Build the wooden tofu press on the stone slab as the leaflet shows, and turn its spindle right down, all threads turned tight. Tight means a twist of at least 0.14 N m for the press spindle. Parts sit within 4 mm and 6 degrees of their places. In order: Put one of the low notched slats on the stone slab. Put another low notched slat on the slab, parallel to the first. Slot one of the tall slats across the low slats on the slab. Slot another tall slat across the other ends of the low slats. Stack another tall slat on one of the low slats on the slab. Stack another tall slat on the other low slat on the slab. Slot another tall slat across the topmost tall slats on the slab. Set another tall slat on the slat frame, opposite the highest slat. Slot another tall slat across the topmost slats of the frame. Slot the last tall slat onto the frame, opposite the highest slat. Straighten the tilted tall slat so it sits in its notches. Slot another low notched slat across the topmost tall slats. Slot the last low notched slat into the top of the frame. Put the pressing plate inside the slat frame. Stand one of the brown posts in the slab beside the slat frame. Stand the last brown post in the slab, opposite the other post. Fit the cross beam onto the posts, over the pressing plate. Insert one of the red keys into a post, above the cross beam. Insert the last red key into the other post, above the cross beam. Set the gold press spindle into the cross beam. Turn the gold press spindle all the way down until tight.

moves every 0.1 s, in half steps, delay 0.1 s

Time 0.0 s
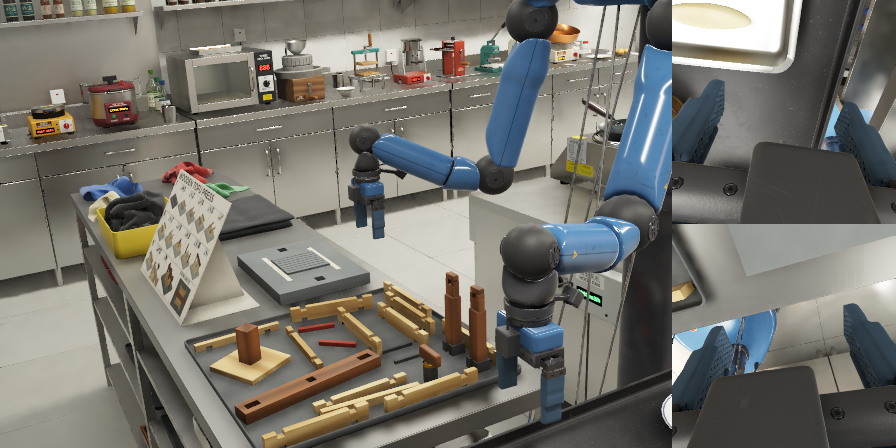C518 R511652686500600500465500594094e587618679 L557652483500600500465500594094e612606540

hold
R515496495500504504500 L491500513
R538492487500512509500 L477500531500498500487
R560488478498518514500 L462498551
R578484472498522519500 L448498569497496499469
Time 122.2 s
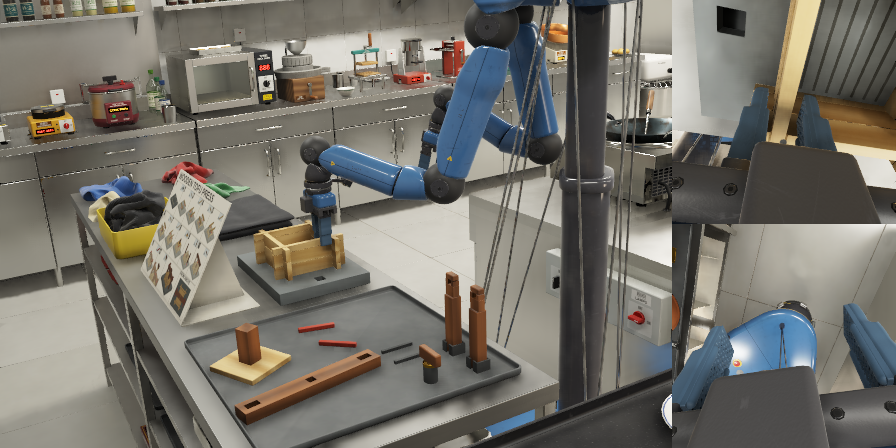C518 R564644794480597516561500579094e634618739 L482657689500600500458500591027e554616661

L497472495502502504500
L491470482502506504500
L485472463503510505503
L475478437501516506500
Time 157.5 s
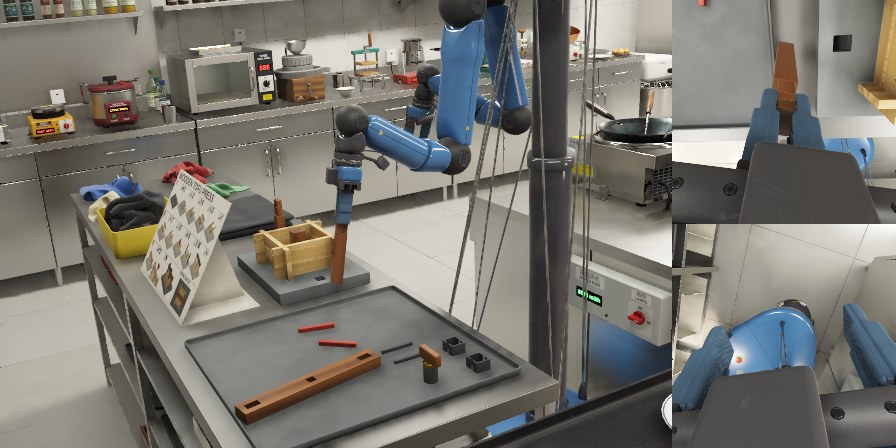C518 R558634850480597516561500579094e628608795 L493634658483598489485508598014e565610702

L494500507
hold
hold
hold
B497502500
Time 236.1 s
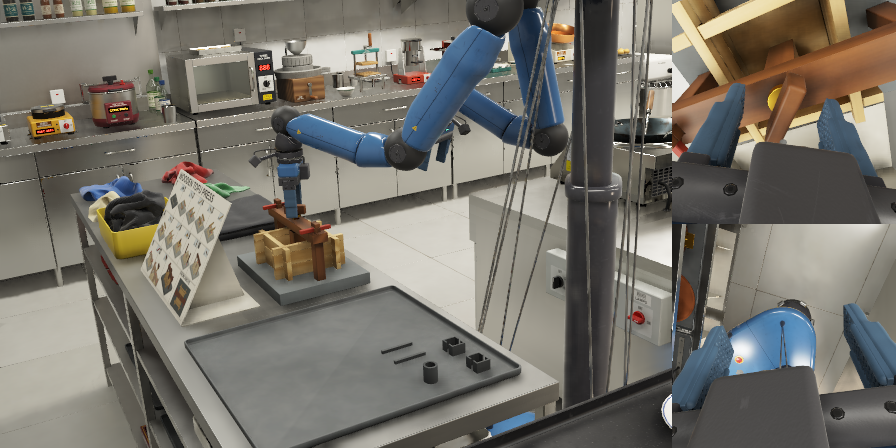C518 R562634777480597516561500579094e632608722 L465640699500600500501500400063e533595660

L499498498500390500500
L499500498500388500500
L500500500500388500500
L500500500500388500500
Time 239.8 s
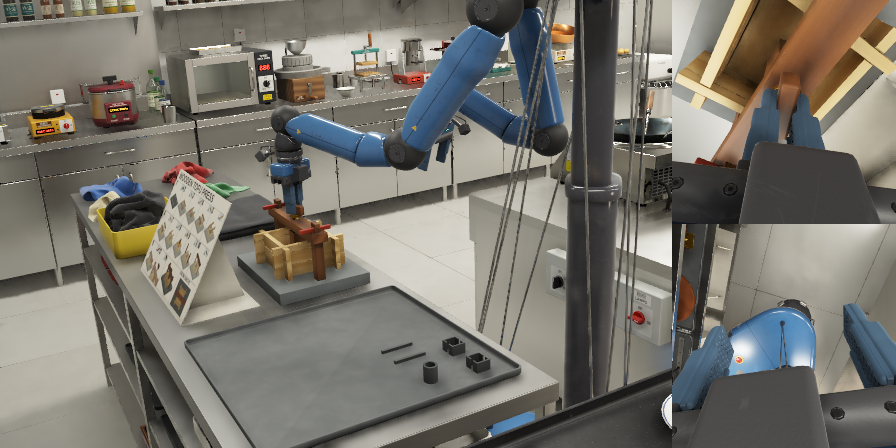C518 R562634777480597516561500579094e632608722 L465639699500600500430501428013e533594660

L501502497500548500500
L499502498500574500500
L500504500500600500500
L500504500500610500500
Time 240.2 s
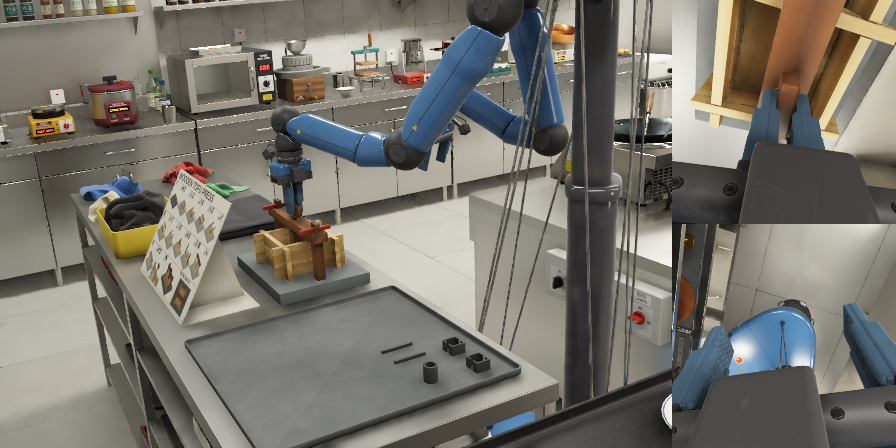C518 R562634777480597516561500579094e632608722 L465639699501600500406501467013e533594660

L501504497500612500500
L499504498500612500500
L499504498500612500500
L499504498500612500500
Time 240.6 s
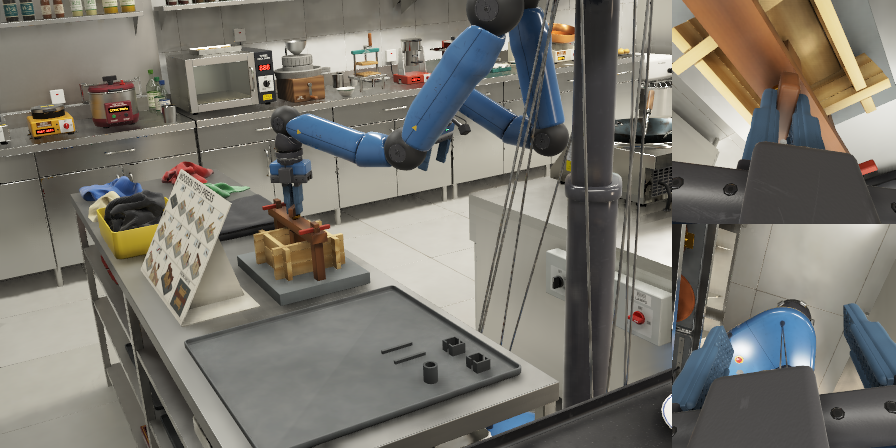C518 R562634777480597516561500579094e632608722 L465640699501600500413500550013e533594660

L499504498500612500500
L499504498500612500500
L499504498500612500500
L497504499500614500500
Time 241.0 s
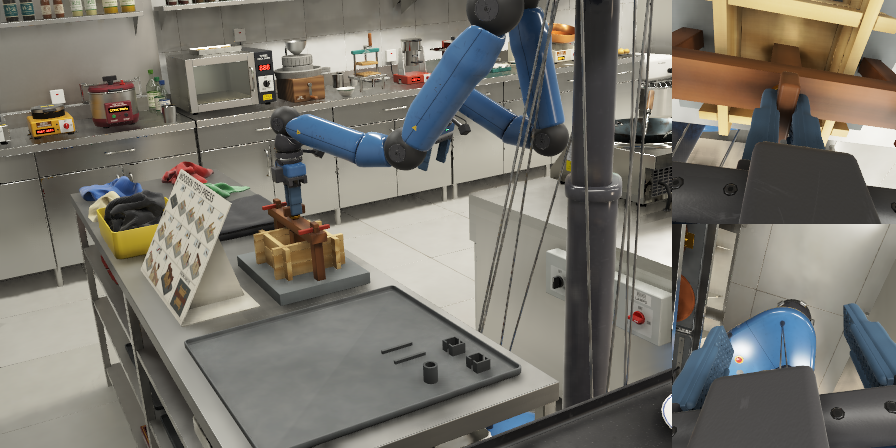C518 R562634777480597516561500579094e632608722 L465640699501600500481500598013e533594660

L498504501500612500500
L498504501498612501500
L498504501499612503500
L500504500500612500500
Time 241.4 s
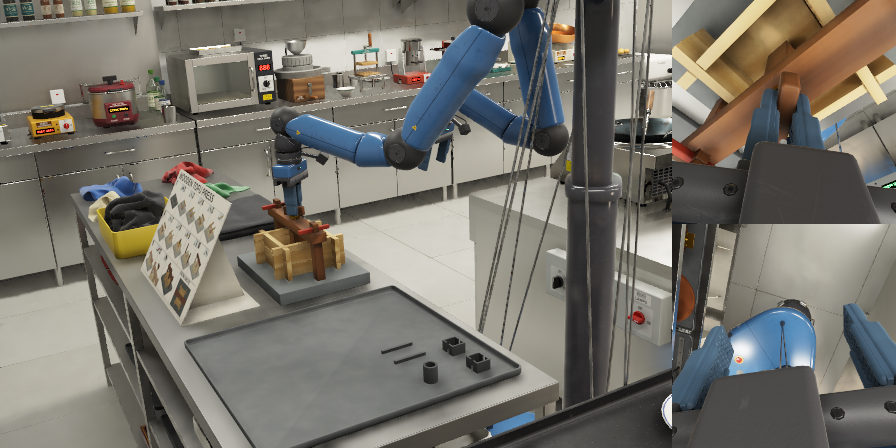C518 R562634777480597516561500579094e632608722 L465640699501600500562500578013e533595660

L498504501500612500500
L498504501500614500500
L498504501498614501500
L500504500498612501500
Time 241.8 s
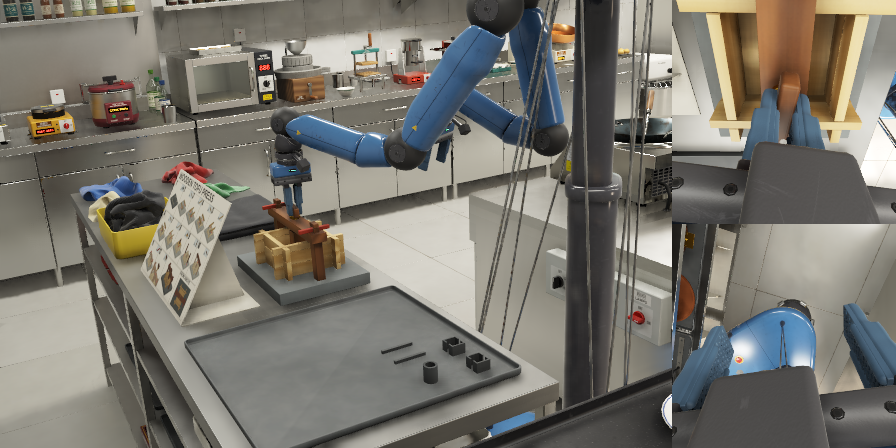C518 R562634777480597516561500579094e632608722 L465640699501600500600499504013e533594660

L501504502500612500500
L501504502500612500500
L498504501500612500500
L498504501500612500500
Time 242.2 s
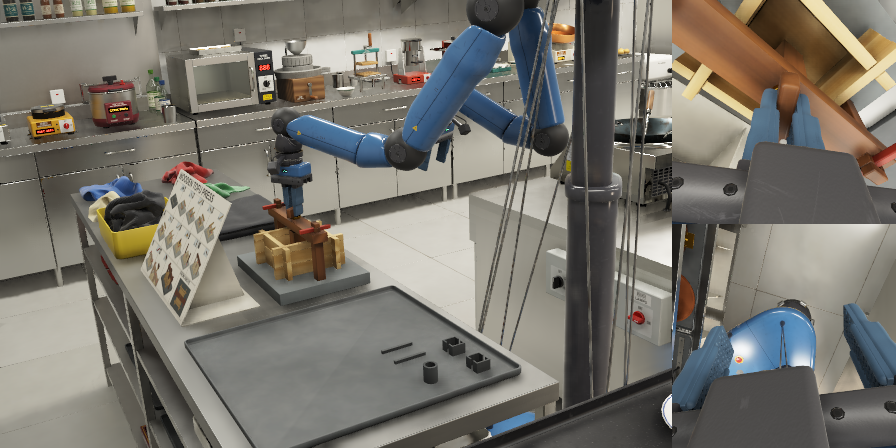C518 R562634777480597516561500579094e632608722 L465640699500600500569500427013e533595660

L500504500500612500500
L501502502500614500500
L500502500500606500500
L500502500500564500500
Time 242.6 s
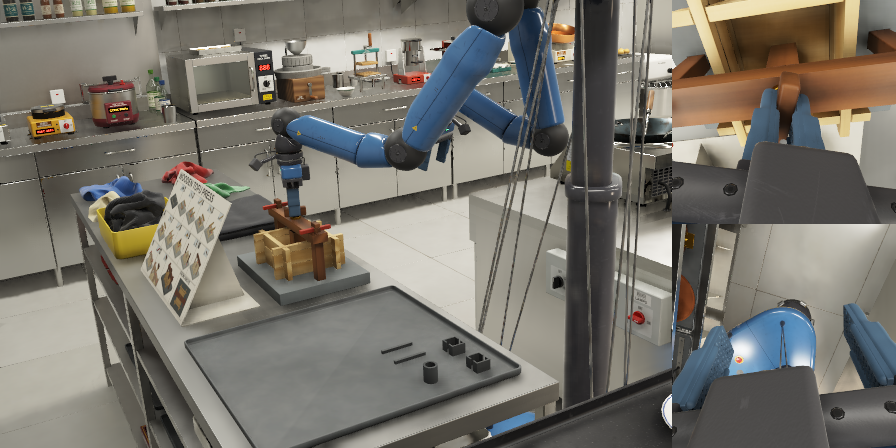C518 R562634777480597516561500579094e632608722 L465641699500600500490500401013e533595660

L500502500500522500500
hold
hold
L500502500500500500540
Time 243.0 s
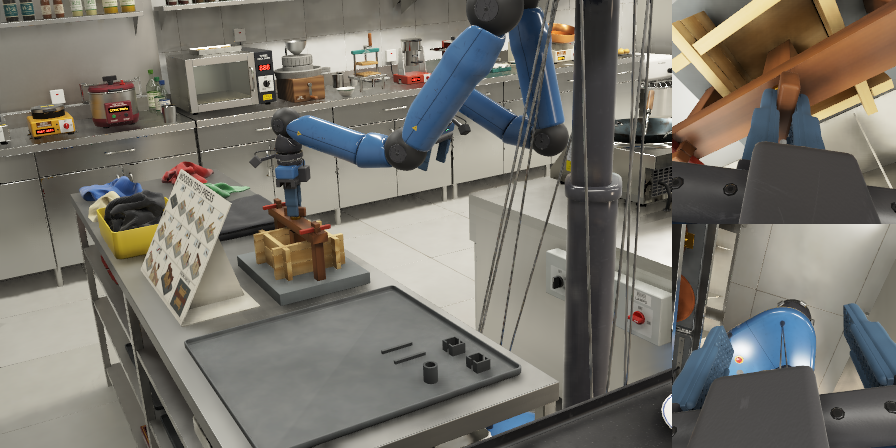C518 R562634777480597516561500579094e632608722 L465641699500600500471500404013e533595660

L500502500500500500540
L500502500500498500540
L500502500500498500540
L500502500500500500540
L500500500500500500539
hold
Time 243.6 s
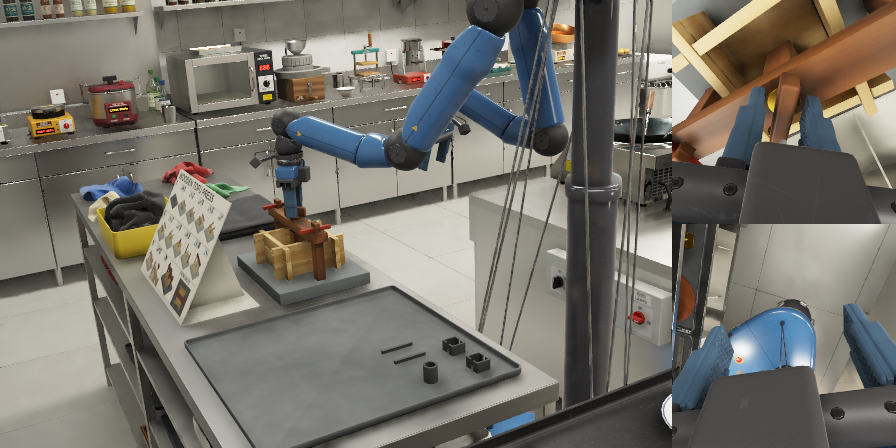C518 R562634777480597516561500579094e632608722 L465641699500600500471500404046e533595660

hold
hold
L500500500500494500500
L500500500500486500500
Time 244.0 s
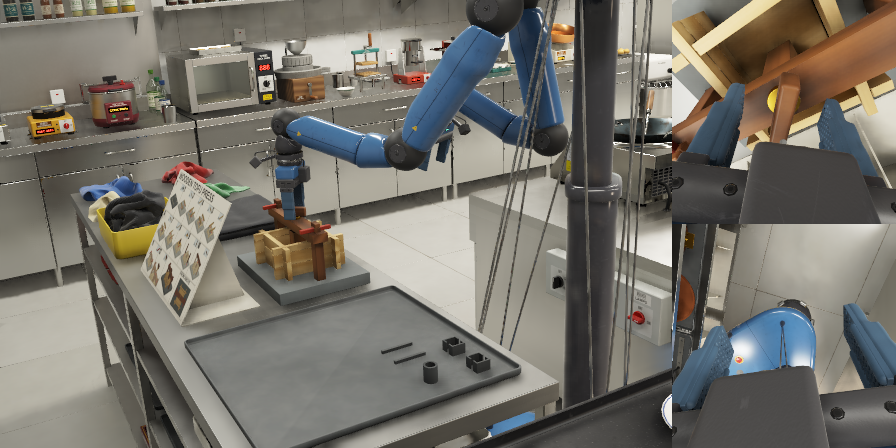C518 R562634777480597516561500579094e632608722 L465641699500600500472500404063e533595660

L500500500500470500500
L499498498500452500500
L499498498500426500500
L500498500500404500500
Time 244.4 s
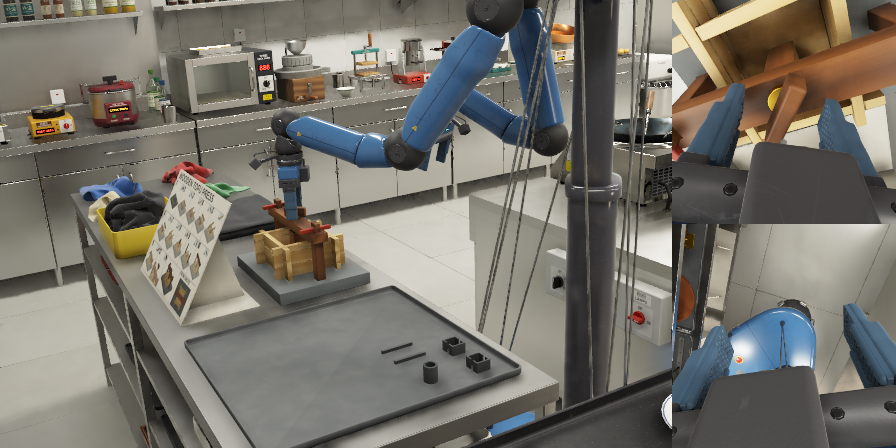C518 R562634777480597516561500579094e632608722 L465641699500600500501500400063e533595660

L502500499500394500500
L502500499500392500500
L500500500498392501500
L500498500498392501500
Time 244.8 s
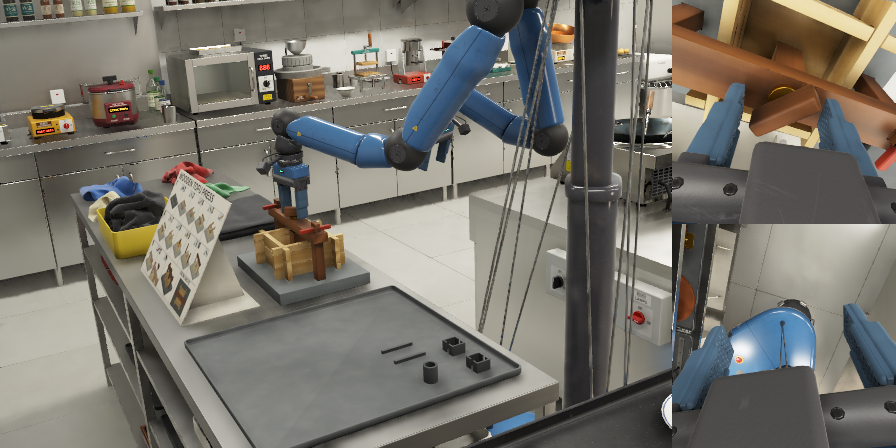C518 R562634777480597516561500579094e632608722 L465641699500600500573500432063e533595660

L500498500500392500500
L500500500500392500500
L499500498500392500500
L502498499500392500500
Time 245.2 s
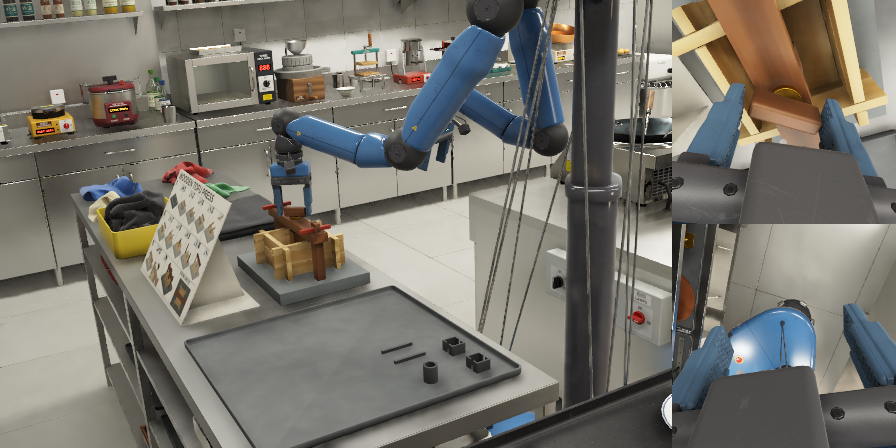C518 R562634777480597516561500579094e632608722 L465641699500600499600500508063e533595660

L502498499500392500500
L502500499500392500500
L500500500500392500500
L500498500500400500497
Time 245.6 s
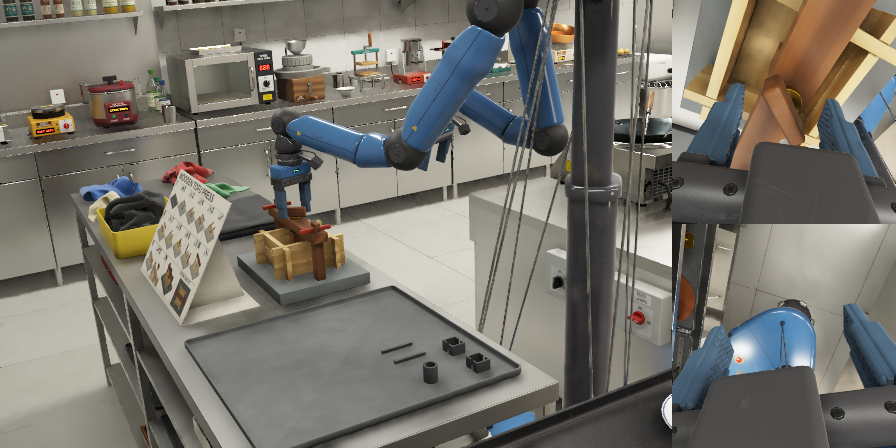C518 R562634777480597516561500579094e632608722 L465641699501600500562500579063e533595660

L500498500500438500500
hold
hold
hold
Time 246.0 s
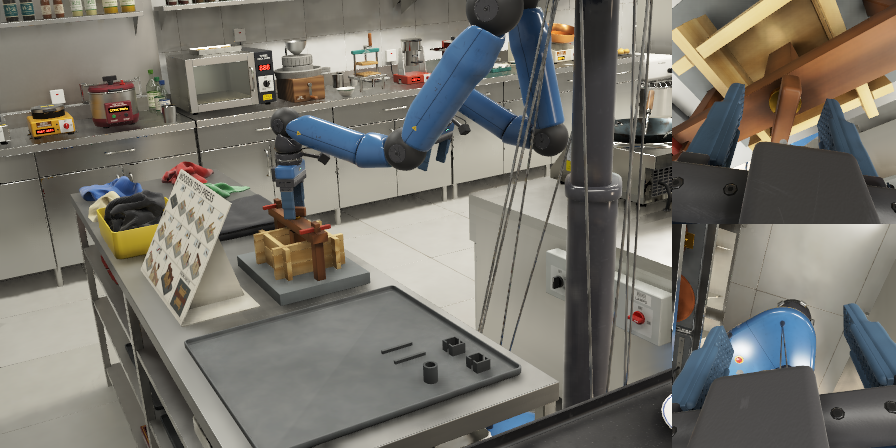C518 R562634777480597516561500579094e632608722 L465641699501600500528500596060e533595660

L500500500500500500497
hold
L500500500500500500497
hold
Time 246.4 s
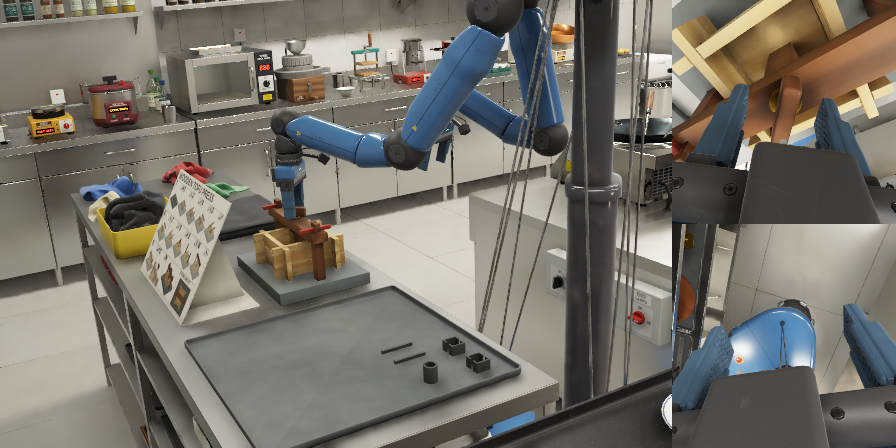C518 R562634777480597516561500579094e632608722 L465641699501600500528500596054e533595660

L502498499500500500497
hold
L500500500500500500497
hold
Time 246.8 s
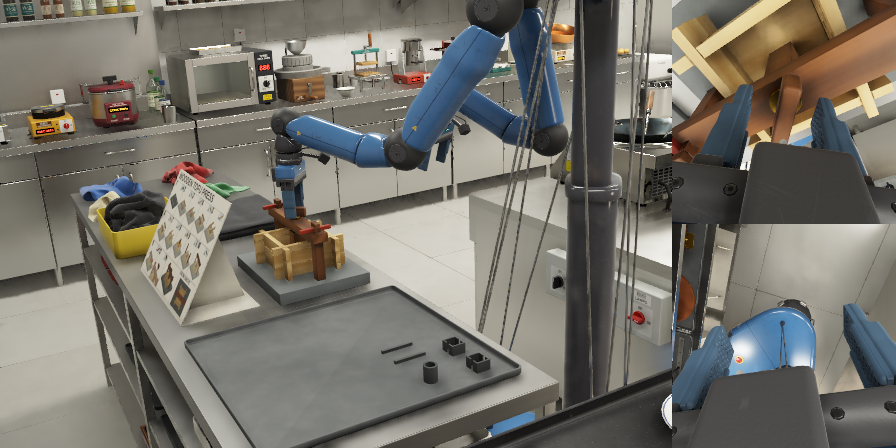C518 R562634777480597516561500579094e632608722 L465640699501600500528500596048e533595660

L500500500500500500497
hold
L500500500500500500497
hold
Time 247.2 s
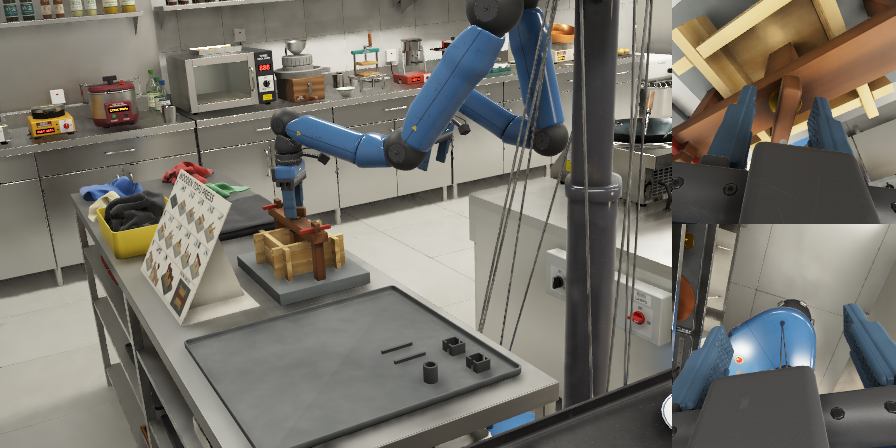C518 R562634777480597516561500579094e632608722 L465641699501600500528500596042e533595660

L500498500500500500497
hold
L502500499500500500497
hold
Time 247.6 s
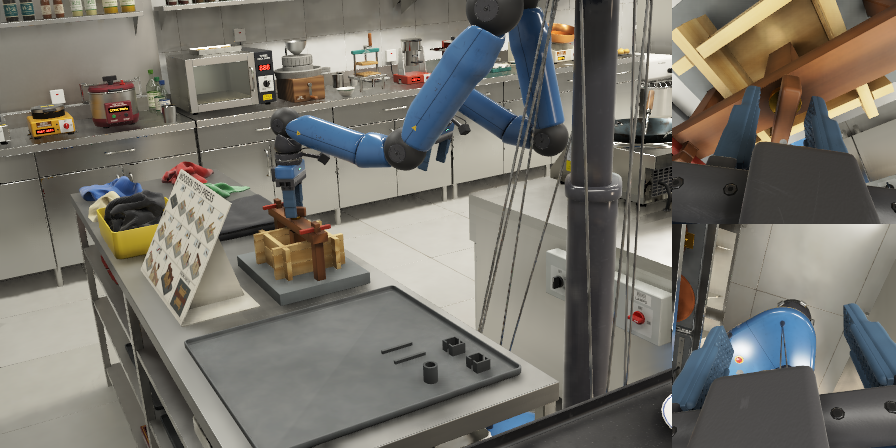C518 R562634777480597516561500579094e632608722 L465640699501600500528500596036e533595660

L500500500500500500497
hold
L500498500500500500497
hold
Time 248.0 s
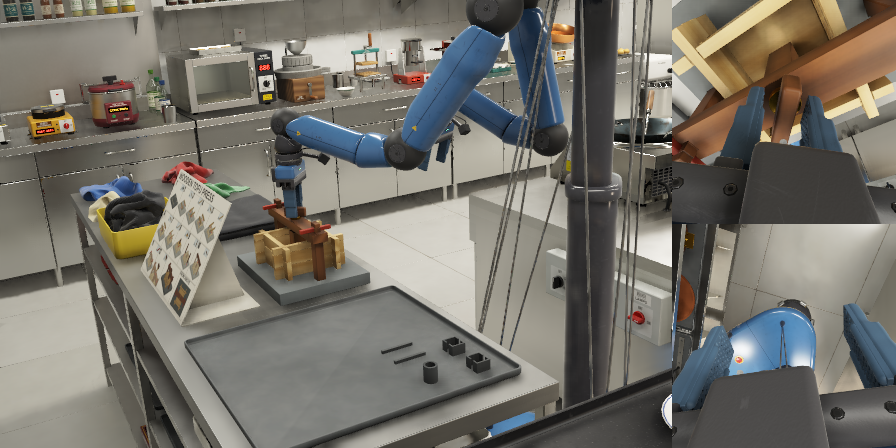C518 R562634777480597516561500579094e632608722 L465641699501600500528500596030e533595660

L500500500500500500497
hold
L500500500500500500497
hold
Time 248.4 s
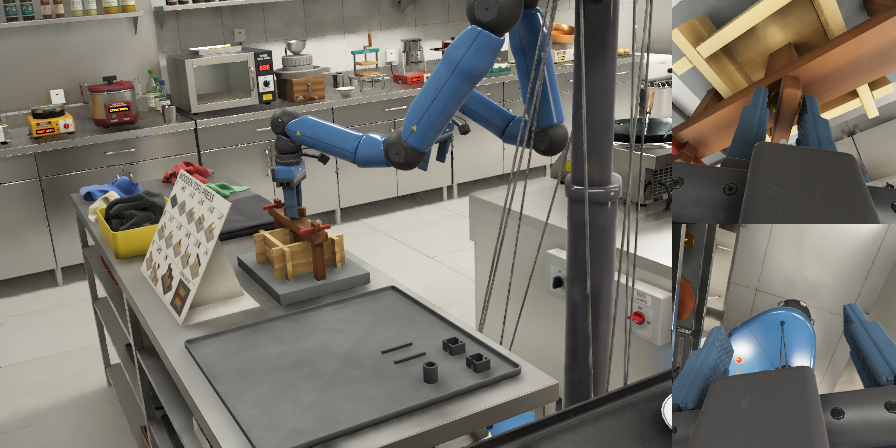C518 R562634777480597516561500579094e632608722 L465641699501600500528500596024e533594660

L500498500500500500497
hold
L503500501500500500497
hold
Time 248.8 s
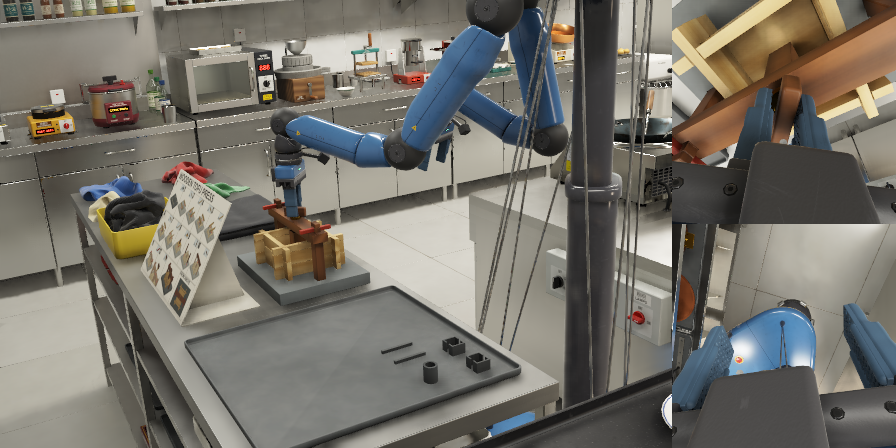C518 R562634777480597516561500579094e632608722 L465640699501600500528500596018e533595660

L500500500500500500497
hold
L500500500500500500497
hold
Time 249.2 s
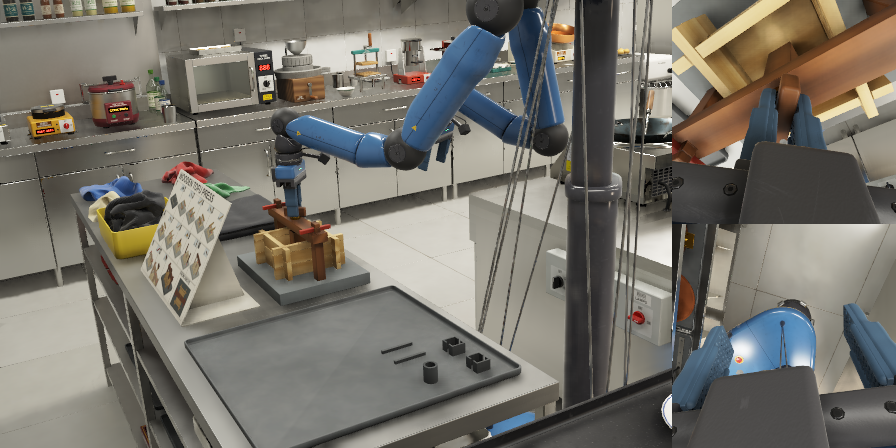C518 R562634777480597516561500579094e632608722 L465641699501600500528500596014e533594660

L502500499500500500497
hold
hold
L499500498500502500500
L499500498500506500500
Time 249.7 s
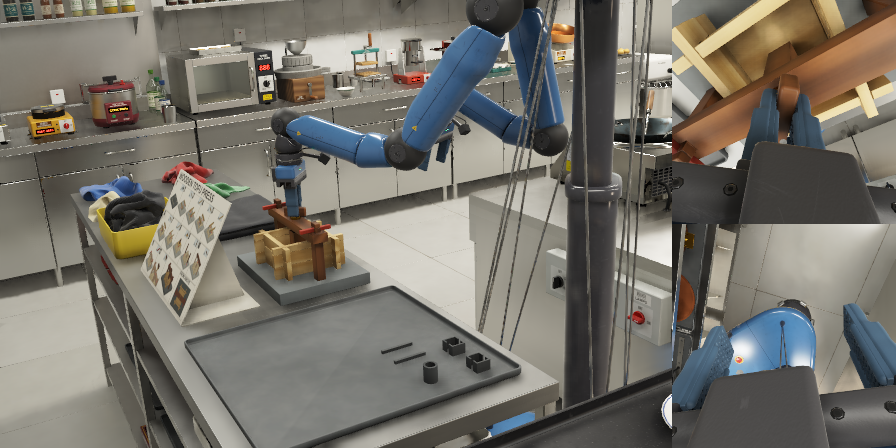C518 R562634777480597516561500579094e632608722 L465641699501600500529500596014e533595660

L500502500500514500500
L500502500500528500500
L500502500500544500500
L499502498500562500500
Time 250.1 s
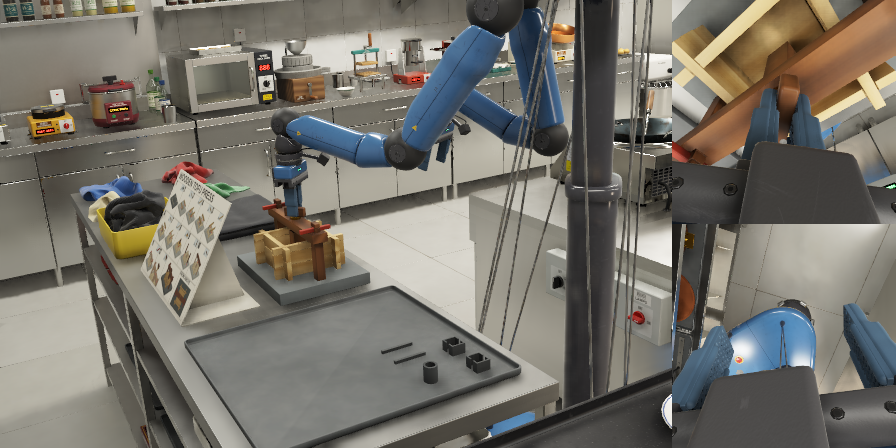C518 R562634777480597516561500579094e632608722 L465641699501600500548500588014e533595660

L499502498500576500500
L499502498500578500500
L500504500500572500500
L500504500500560500500
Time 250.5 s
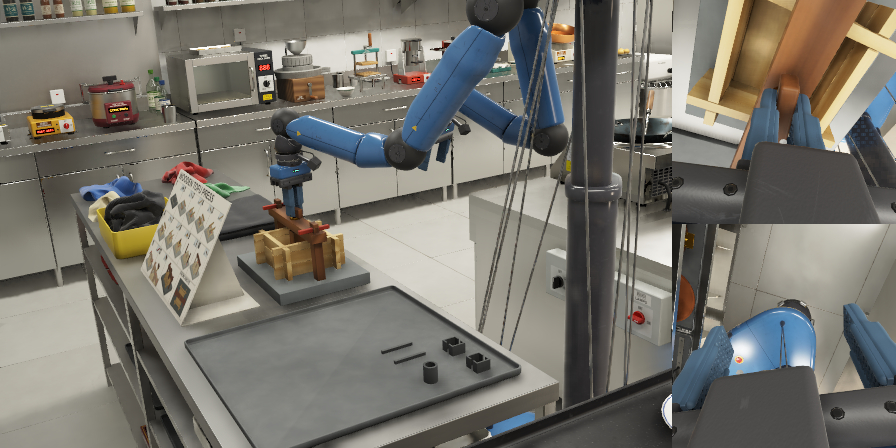C518 R562634777480597516561500579094e632608722 L465641699501600500588500548014e533595660

L500502500500546500500
L500502500500534500500
L499504498500528500500
L499504498500518500497
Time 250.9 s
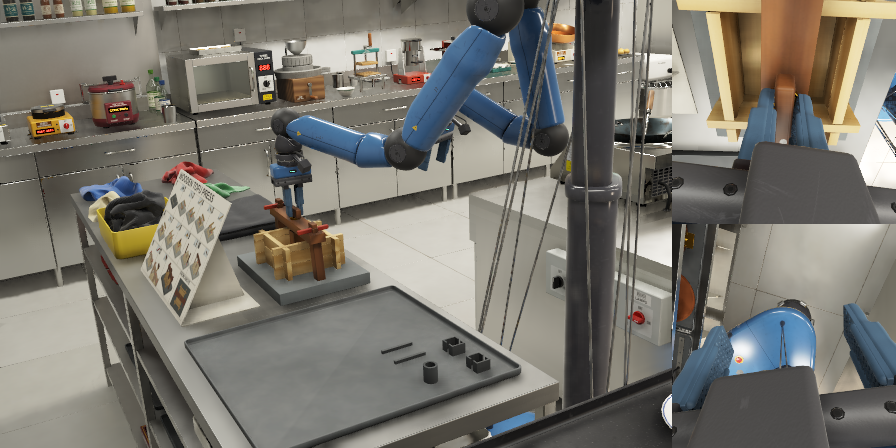C518 R562634777480597516561500579094e632608722 L465641699501600500597499524018e533595660

hold
hold
hold
hold
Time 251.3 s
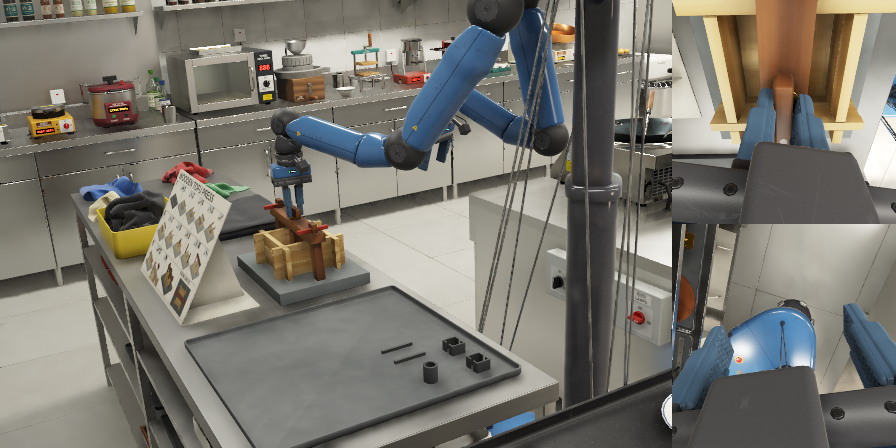C518 R562634777480597516561500579094e632608722 L465641699501600500597499523019e533595660

L500504500498506501507
hold
hold
L499502498500486500500
